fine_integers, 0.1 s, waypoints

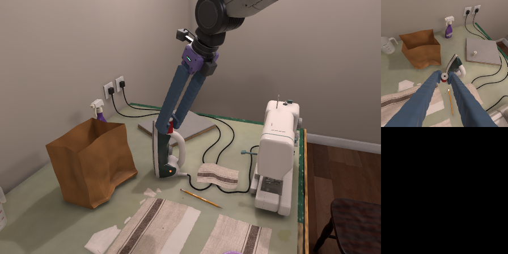R 740 -353 325, 45 -23 -87, -47 -88 -1, 25. Camera 398 376 748, 30 -82 -48, -94 -34 -1
73965,-35257,32528,28347,-7202,7659,2521

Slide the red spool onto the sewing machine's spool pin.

69820,-40474,36344,28284,-7241,7449,1656
